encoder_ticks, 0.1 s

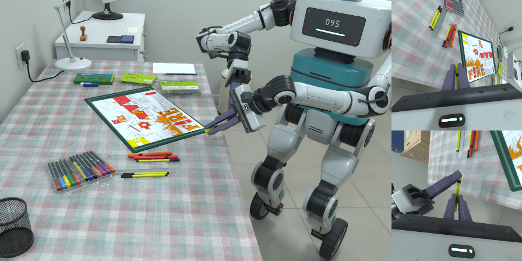R joints 53 45 -55 117 -131 68 110, 544 -104 871, 57 38 -73, -51 -52 -68, 10. L joints 59 -1 -43 56 -113 67 27, 616 -127 846, 19 -71 -68, -19 -70 68, 10. Torso joints 287. Camera 1399 425 1379, -69 -54 -49, -64 76 6
2647,2556,1418,3381,556,2822,3301,10,2721,2038,1556,2689,757,2807,2360,10,287

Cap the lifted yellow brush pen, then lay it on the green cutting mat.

2647,2555,1417,3376,547,2823,3303,0,2719,2042,1556,2700,763,2818,2363,0,287
